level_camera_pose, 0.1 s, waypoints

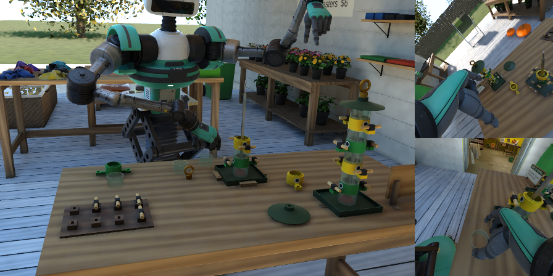R 12 475 1344, 0 90 44, 100 0 1, 49, tips 15 3 124, 15 90 126, 7 44 74, -10 40 66, -21 40 59. L 368 66 1342, 0 100 -1, -7 1 100, 72, tips 15 12 123, 15 -106 124, 6 -43 74, -10 -40 66, -21 -39 60. Base. Camera 546, 1 31 95, 100 -3 0
R503619586500590544600500501049t500500500i500500500m500500500r500500500l500500500 L592516586500600499493501600072t500500500i500500500m500500500r500500500l500500500 B500500500

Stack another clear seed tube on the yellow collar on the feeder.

R503622586500590543600500501049i500499500l500500499 L592516586500600500493500600071
